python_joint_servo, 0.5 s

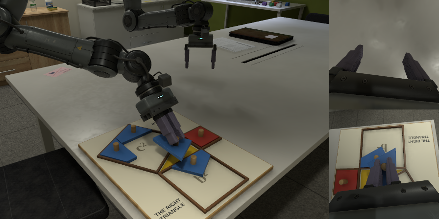R joints 2 45 -19 97 -15 -50 -112, 545 -419 101, 64 -21 -74, -31 -95 0, 15. L joints 3 -8 -15 102 -1 -101 121, 451 75 121, 8 -15 -99, -96 -27 -4, 94. Torso joints 489. Base. Camera 753 -960 497, -36 80 -48, 91 41 1
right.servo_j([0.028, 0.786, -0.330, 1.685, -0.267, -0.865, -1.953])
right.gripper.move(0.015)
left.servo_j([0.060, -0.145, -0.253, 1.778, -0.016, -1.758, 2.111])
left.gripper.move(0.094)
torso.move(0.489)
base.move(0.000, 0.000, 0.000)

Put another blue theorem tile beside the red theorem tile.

right.servo_j([-0.079, 0.815, -0.529, 1.882, 0.070, -0.985, -2.038])
right.gripper.move(0.000)
left.servo_j([0.062, -0.145, -0.254, 1.777, -0.016, -1.758, 2.113])
